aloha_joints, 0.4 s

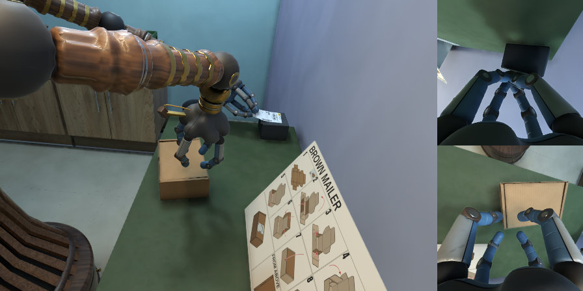R joints 34 90 -106 84 108 -72 -1, 722 -128 962, -17 20 -96, 70 72 3, 52, tips 0 -36 179, 35 0 179, 0 35 179, -36 0 179. L joints 41 66 -98 48 -22 28 56, 995 267 901, 69 -61 -39, 9 61 -79, 0, tips 0 9 178, 14 0 177, 1 -9 178, -11 -2 179. Torso joints 390. Base. Camera 667 -806 1453, 15 82 -55, 99 -13 6
[0.711, 1.147, -1.706, 0.835, -0.390, 0.485, 0.974, 0.00, 0.000, 0.009, 0.178, 0.014, 0.000, 0.177, 0.001, -0.009, 0.178, -0.011, -0.002, 0.179, 0.597, 1.568, -1.857, 1.462, 1.877, -1.251, -0.026, 0.26, 0.000, -0.036, 0.179, 0.035, 0.000, 0.179, 0.000, 0.035, 0.179, -0.036, 0.000, 0.179, 0.390, 0.000, 0.000, 0.000]

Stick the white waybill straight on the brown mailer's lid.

[0.904, 1.275, -1.849, 1.218, -0.413, 0.314, 1.121, 0.00, 0.000, -0.001, 0.173, 0.006, 0.000, 0.172, -0.001, 0.005, 0.169, 0.006, 0.000, 0.170, 0.597, 1.568, -1.857, 1.461, 1.877, -1.250, -0.026, 0.27, 0.000, -0.036, 0.179, 0.035, 0.000, 0.179, 0.000, 0.036, 0.179, -0.036, 0.000, 0.179, 0.390, 0.000, 0.000, 0.000]
